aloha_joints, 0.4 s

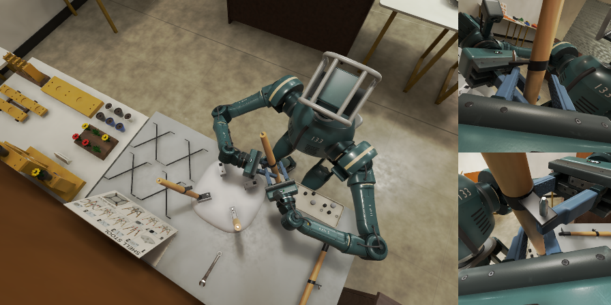R joints 68 27 -56 102 -39 67 -63, 331 55 1039, -56 82 -13, 81 58 10, 26. L joints 86 55 -73 112 -11 59 -60, 338 49 1084, -39 -92 -8, -91 37 20, 50. Torso joints 262. Base. Camera 631 250 2003, -19 -36 -91, -81 58 -6
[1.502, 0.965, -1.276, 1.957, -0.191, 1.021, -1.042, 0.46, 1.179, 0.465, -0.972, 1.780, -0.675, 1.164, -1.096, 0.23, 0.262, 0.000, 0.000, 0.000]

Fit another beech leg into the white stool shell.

[1.485, 1.018, -1.249, 1.886, -0.172, 1.144, -1.056, 0.46, 1.179, 0.465, -0.971, 1.781, -0.674, 1.164, -1.095, 0.00, 0.262, 0.000, 0.000, 0.000]
